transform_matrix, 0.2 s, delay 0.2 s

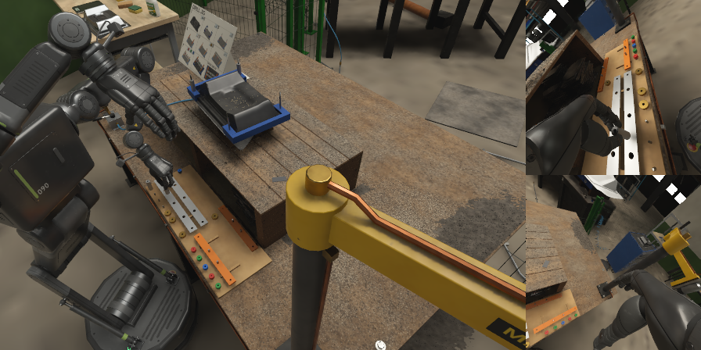R 429 71 639, 0 0 -100, 100 0 0, 96, tips 15 -12 123, 21 106 124, 4 106 125, -13 107 122, -28 104 102. L 145 313 82, 0 0 -100, -99 15 0, 9, tips 15 -32 124, 24 -55 126, 6 -57 125, -10 -42 56, -22 -42 51. Base. Camera 885 -399 1090, -27 63 -73, 94 33 -5
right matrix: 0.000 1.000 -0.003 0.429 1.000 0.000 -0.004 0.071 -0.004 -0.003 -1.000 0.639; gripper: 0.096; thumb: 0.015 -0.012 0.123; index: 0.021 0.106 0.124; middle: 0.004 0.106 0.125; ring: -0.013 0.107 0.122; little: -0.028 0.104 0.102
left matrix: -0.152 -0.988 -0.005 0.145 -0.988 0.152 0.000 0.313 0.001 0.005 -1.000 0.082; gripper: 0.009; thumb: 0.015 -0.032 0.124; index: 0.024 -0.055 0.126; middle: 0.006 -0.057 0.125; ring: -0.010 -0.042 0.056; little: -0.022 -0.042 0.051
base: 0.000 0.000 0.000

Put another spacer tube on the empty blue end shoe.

right matrix: 0.000 1.000 -0.005 0.430 1.000 0.000 -0.004 0.071 -0.004 -0.005 -1.000 0.639
left matrix: -0.099 -0.995 -0.002 0.245 -0.995 0.099 0.003 0.316 -0.002 0.002 -1.000 0.119; gripper: 0.000; thumb: 0.017 -0.046 0.120; index: 0.022 -0.046 0.123; middle: 0.006 -0.052 0.123; little: -0.021 -0.042 0.051
